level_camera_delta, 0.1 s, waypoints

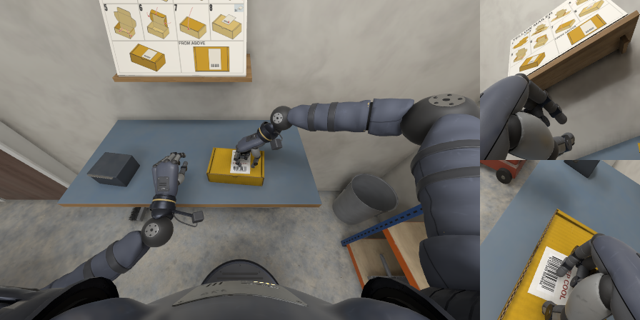R 25 505 374, 0 99 -16, -99 2 12, 21, tips 15 22 124, 15 72 125, 6 43 75, -10 40 66, -21 39 59. L -186 426 333, 8 44 89, 10 89 -45, 5, tips 15 -33 124, 16 -61 125, 6 -44 74, -10 -40 66, -22 -39 59. Base. Head 0 52. Camera 1433, 0 79 62, 100 0 0

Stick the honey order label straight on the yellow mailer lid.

R499495485498499498501t500500500i500501501m500500500r500501499l499500499 L501500501499499501499t500500500i500500500m500500500r500500500l500500500 B500500500 E504499
